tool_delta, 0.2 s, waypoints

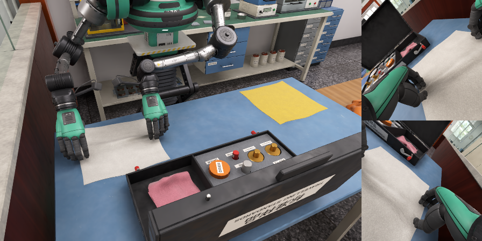R -306 530 533, 0 100 -4, 40 -3 -92, 39, tips 15 19 124, 21 72 125, 4 73 125, -13 73 122, -28 75 109. L -98 531 617, 1 100 -5, -30 5 95, 11, tips 15 -36 123, 21 -62 125, 4 -62 125, -12 -57 122, -28 -59 109. Base. Camera 546, 0 61 79, 100 -1 0

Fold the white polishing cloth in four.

R499500503501500500503t500497500i500500500m500500500r500500500l500500500 L500500502500500500503t500502501i500500500m500500500r500500500l500500500 B500500500
